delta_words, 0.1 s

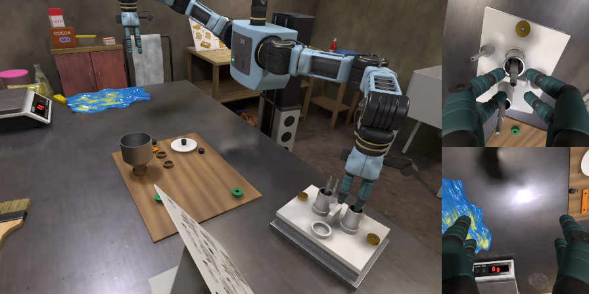R -353 245 1157, 0 100 0, 34 0 -94, 112, tips 19 -66 131, 19 66 131, -19 66 131, -19 -66 131. L 323 418 469, 2 100 1, -53 2 -85, 25, tips 18 20 131, 19 -21 131, -19 -20 131, -19 20 131. Base. Camera 578, 2 53 85, 100 -4 0

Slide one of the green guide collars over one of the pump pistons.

R right 0 L left 6 up 33 away 4 tipaway 1 open 20t500512500i500488500m500488500r500512500
